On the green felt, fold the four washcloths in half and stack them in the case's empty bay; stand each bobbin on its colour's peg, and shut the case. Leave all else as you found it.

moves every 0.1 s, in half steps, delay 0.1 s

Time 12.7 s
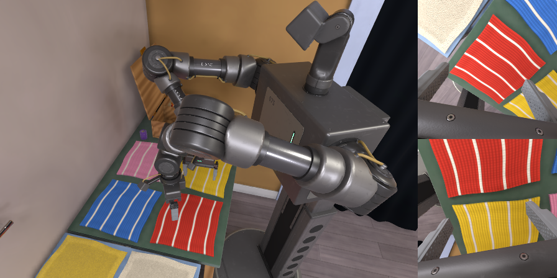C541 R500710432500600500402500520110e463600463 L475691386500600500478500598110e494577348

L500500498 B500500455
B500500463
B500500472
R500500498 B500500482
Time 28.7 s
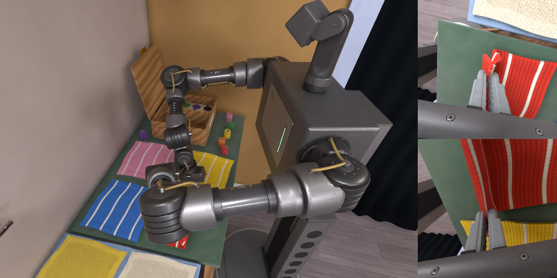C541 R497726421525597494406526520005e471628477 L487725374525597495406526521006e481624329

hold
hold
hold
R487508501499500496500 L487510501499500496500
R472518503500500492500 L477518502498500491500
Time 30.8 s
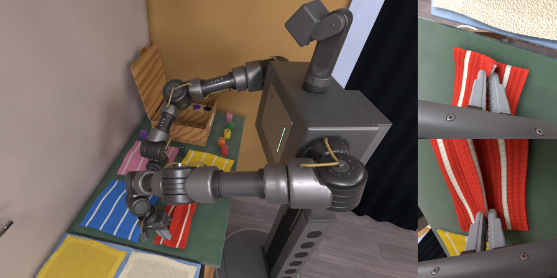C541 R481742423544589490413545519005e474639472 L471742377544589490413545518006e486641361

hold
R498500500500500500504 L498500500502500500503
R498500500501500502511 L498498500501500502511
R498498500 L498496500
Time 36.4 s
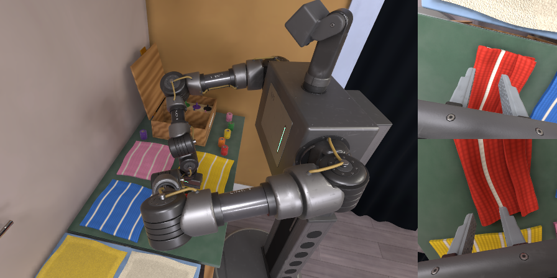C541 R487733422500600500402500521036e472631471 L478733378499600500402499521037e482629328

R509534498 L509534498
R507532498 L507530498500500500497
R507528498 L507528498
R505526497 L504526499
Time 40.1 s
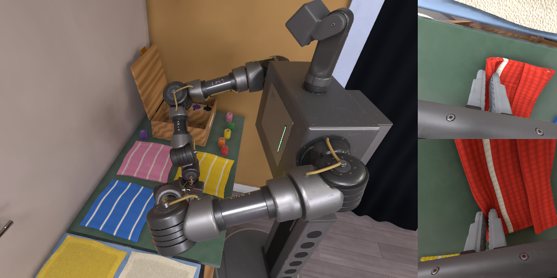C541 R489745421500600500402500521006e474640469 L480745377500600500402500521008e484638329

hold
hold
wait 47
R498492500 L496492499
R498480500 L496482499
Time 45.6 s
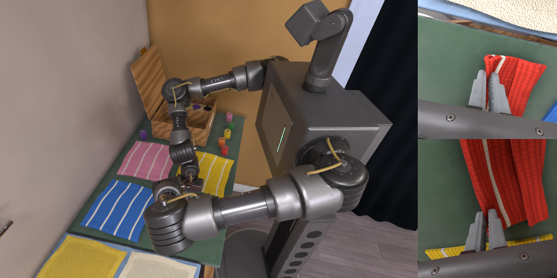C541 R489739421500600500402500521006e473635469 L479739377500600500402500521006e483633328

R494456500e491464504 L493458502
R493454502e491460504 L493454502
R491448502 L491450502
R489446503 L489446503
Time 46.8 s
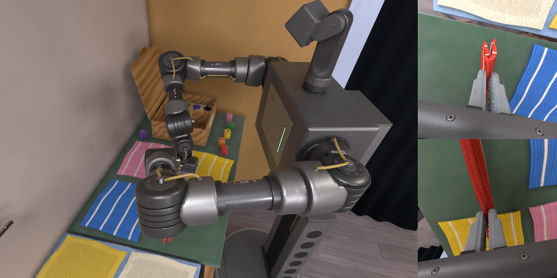C541 R481709422500600500403500523006e470611474 L471709378500600500403500523006e481610326

R486448488500512500500e501454494 L468448496500512500500e502452500
R487448486500514500500 L465448493500516500500
R488448483500518500500 L461450490500518500500
R487450478500520500500 L457450489500520500500
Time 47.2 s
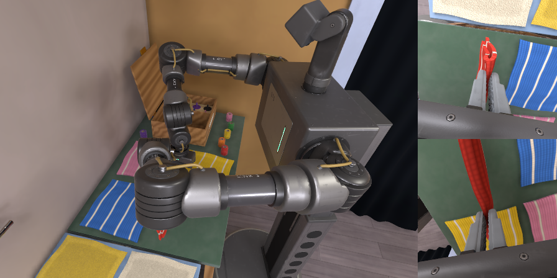C541 R479699420500600500405500532006e470603474 L464699377500600500405500532006e482602326

R488450474500522500500 L455450489500522500500
R488452472500524500500e506456477 L451450488500524500500
R487450470500528500500e509444471 L450450487500526500500
R485452468500528500500e512444470 L447450489500528500500
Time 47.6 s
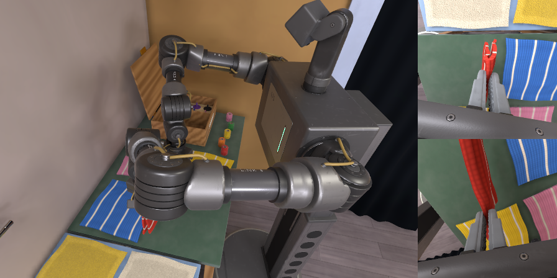C541 R476689415500600500412500547006e471594470 L455689375500600500411500547006e482594326

R486452466500530500500 L447452489500530500500
R486454466500528500500 L449456489500528500500
R489468477500520500500 L465470493500520502500
L486488499
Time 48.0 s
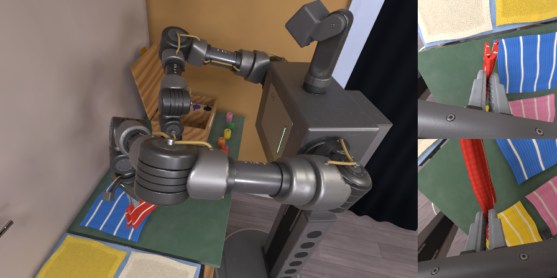C541 R474681408500600500421500561006e473588465 L446681373500600501421500561006e483589329

hold
R500500500
L500500500
hold
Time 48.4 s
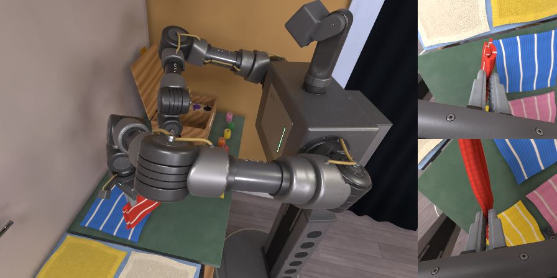C541 R474681408500600500422500562006e473588465 L446681373499600500422499562006e483588329

hold
hold
hold
hold
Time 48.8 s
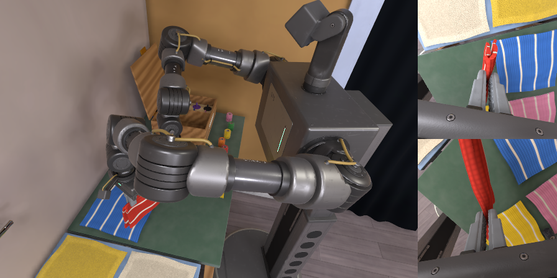C541 R474681408500600500421500562006e473588465 L446681373499600500422499562006e483588329

hold
hold
hold
hold
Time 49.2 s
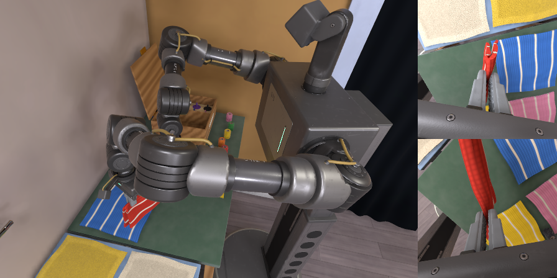C541 R474681408500600500421500562006e473588465 L446681373499600500422499562006e483588329

hold
hold
hold
hold
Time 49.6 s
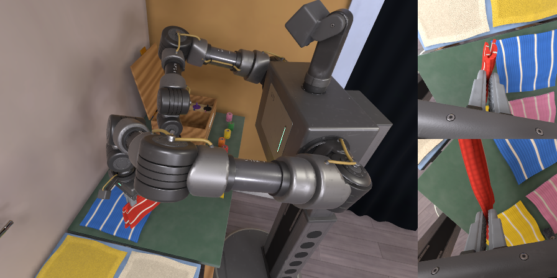C541 R474681408500600500421500562006e473588465 L446681373499600500422499562006e483588329

hold
hold
hold
hold
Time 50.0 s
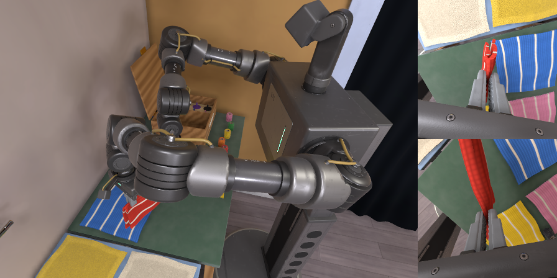C541 R474681408500600500421500562006e473588465 L446681373499600500422499562006e483588329

hold
hold
hold
hold
hold
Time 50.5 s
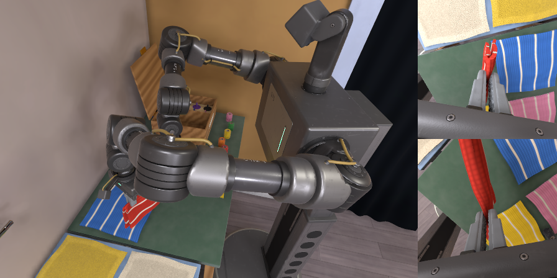C541 R474681408500600500421500562006e473588465 L446681373499600500422499562006e483588329

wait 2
B500500495
B500500485
B500500471
R501500504 B500500458
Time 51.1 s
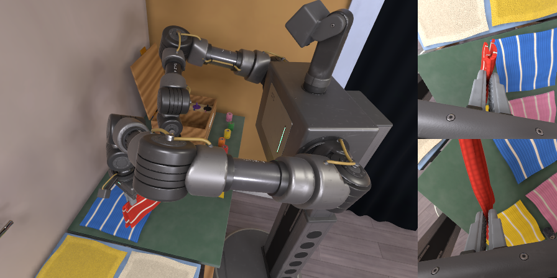C541 R474681411500600500423500564006e475588469 L445681376499600501423499564006e480588333

L500498506 B500500447
R500500506 L500498506 B500500438
B500500431
L501500502 B500500425
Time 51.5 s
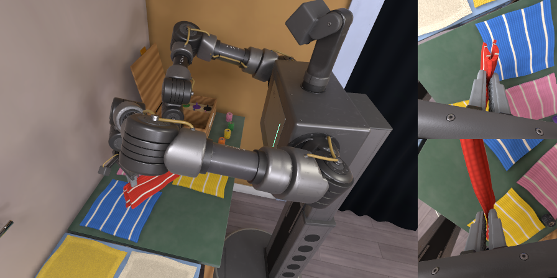C541 R475681429500600500434500575006e487588487 L441681399500600501434499575006e469588352

B500500420
L501500502498500500495 B500500417
B500500418
B500500420
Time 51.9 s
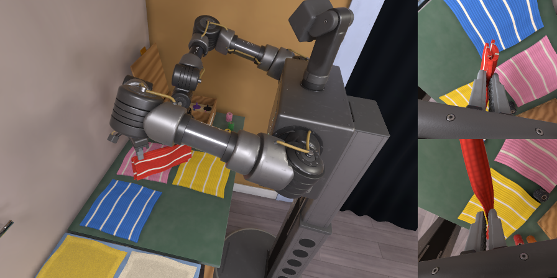C541 R482681454500600500452500588006e507588508 L443681433500600500453500588006e459589382

B500500423
B500500429
B500500438
B500500446
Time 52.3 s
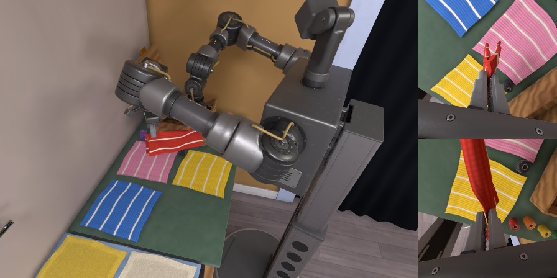C541 R494681475500600500472500596005e529588522 L451681463500600500472500596004e456588408

L499500496 B500500457
B500500470
B500500482
R497500495 L497498495
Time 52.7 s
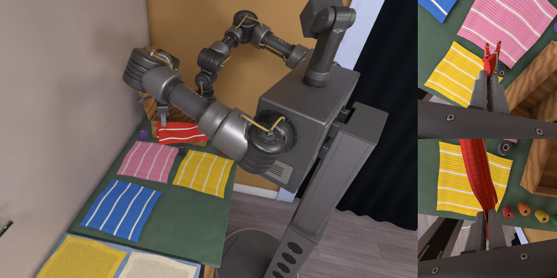C541 R502681485500600500483500599005e540588527 L458681478500600500483500599004e457588421

B502500497
B504500496
B507500493
L500502502 B509500490
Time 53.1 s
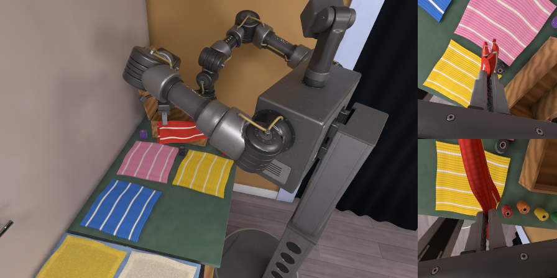C541 R502681486500600500484500599005e540588528 L458680479500600500484500599004e455588423

B510500488
B510500488
B509500489
B508500491
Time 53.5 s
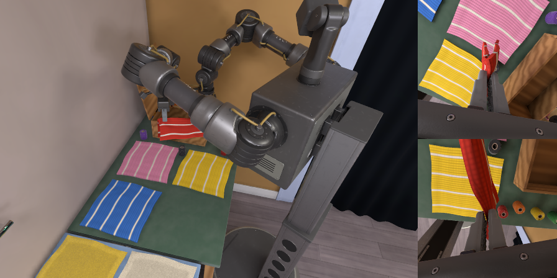C541 R502681491500600500487500599005e540588532 L457681485500600500487500599004e453588428

B506500493
B503500496
hold
hold
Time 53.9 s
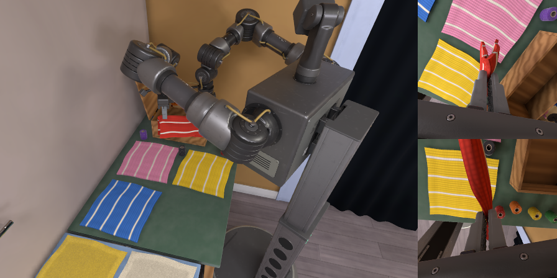C541 R501681494500600500489500599005e541588534 L456681490500600500489500599004e452588432

hold
R500498498
hold
L500500502
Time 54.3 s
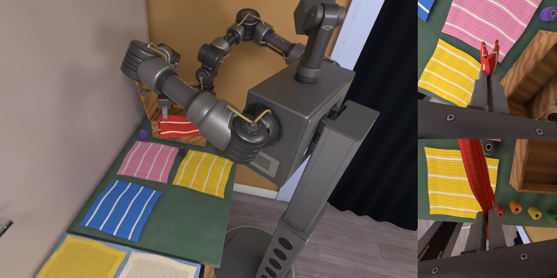C541 R501681494500600500489500599005e541588534 L457681489500600500489500599004e452588432

hold
hold
hold
hold
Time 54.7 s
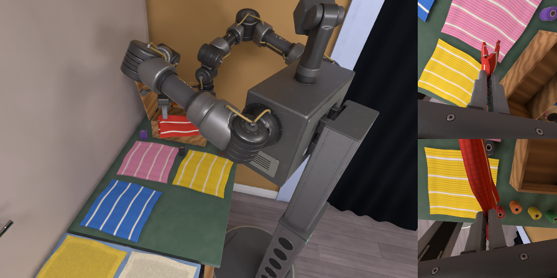C541 R501681494500600500489500599005e541588534 L457681489500600500489500599004e452588432

hold
hold
hold
hold
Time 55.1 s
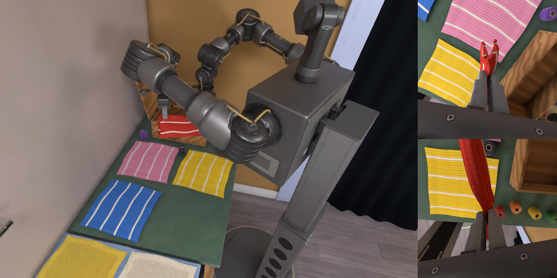C541 R501681494500600500489500599005e541588534 L457681489500600500489500599004e452588432

hold
hold
hold
hold
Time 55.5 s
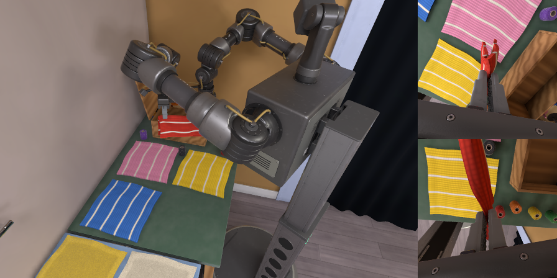C541 R501681494500600500489500599005e541588534 L457681489500600500489500599004e452588432

hold
hold
hold
hold
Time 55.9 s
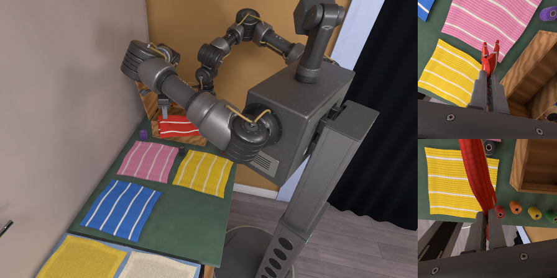C541 R501681494500600500489500599005e541588534 L457681489500600500489500599004e452588432

hold
hold
hold
hold
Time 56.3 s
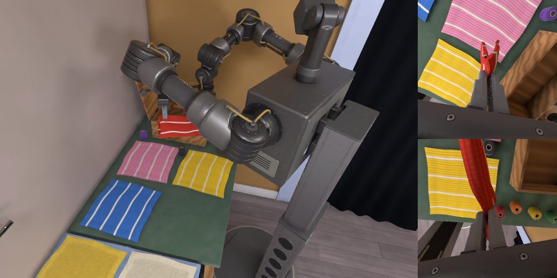C541 R501681494500600500489500599005e541588534 L457681489500600500489500599004e452588432

hold
hold
hold
hold
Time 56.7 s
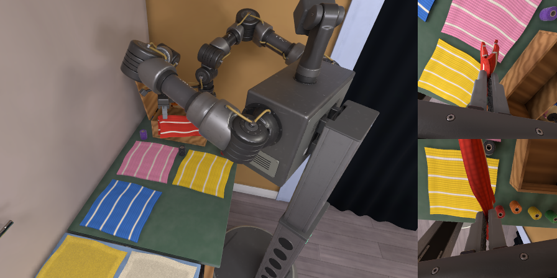C541 R501681494500600500489500599005e541588534 L457681489500600500489500599004e452588432

hold
hold
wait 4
B500500499
B500500495
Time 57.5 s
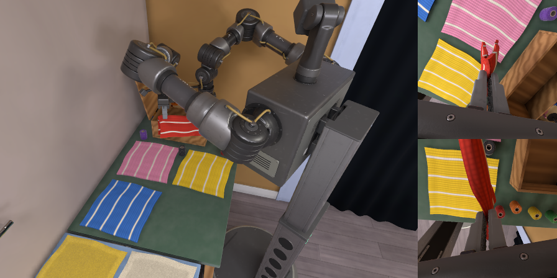C541 R501681494500600500489500599005e541588534 L457681489500600500489500599004e452588432

B500500491
B500500488
B500500491
hold
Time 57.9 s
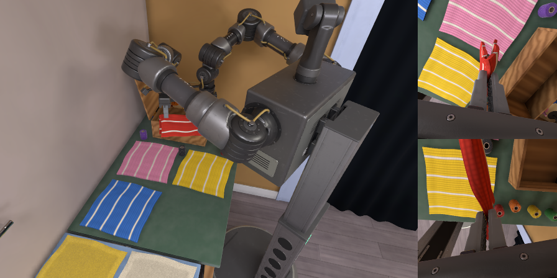C541 R503681496500600500492500600005e544588535 L458681492500600500492500600004e452588436

hold
hold
hold
hold
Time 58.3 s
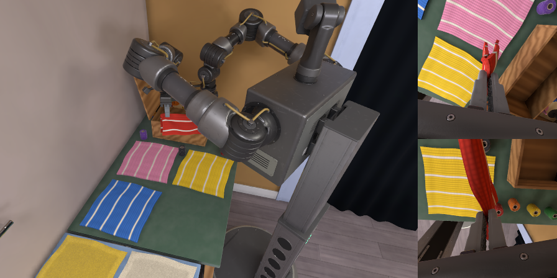C541 R504681496500600500492500600005e544588535 L459681493500600500492500600004e452588436

hold
hold
hold
hold
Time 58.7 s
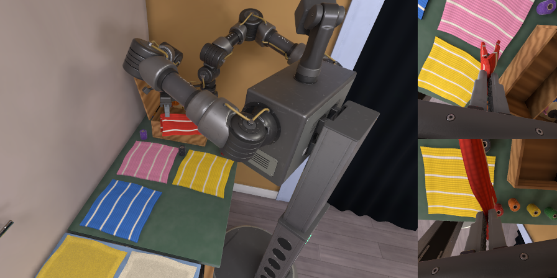C541 R504681496500600500492500600005e544588535 L459681493500600500492500600004e452588436

hold
hold
hold
hold
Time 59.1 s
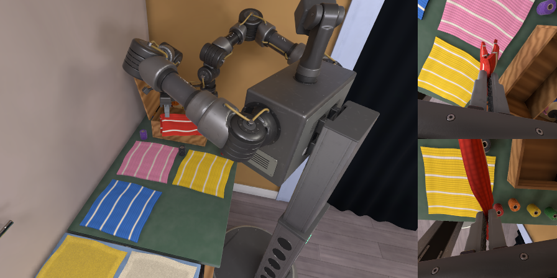C541 R504681496500600500492500600005e544588535 L459681493500600500492500600004e452588436

hold
hold
hold
hold
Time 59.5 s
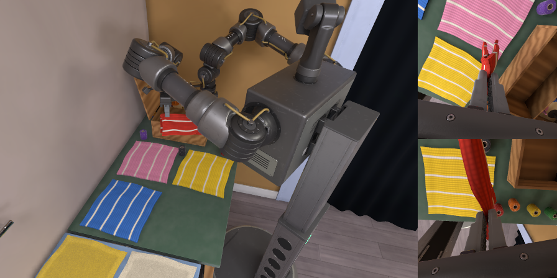C541 R504681496500600500492500600005e544588535 L459681493500600500492500600004e452588436

hold
hold
hold
hold
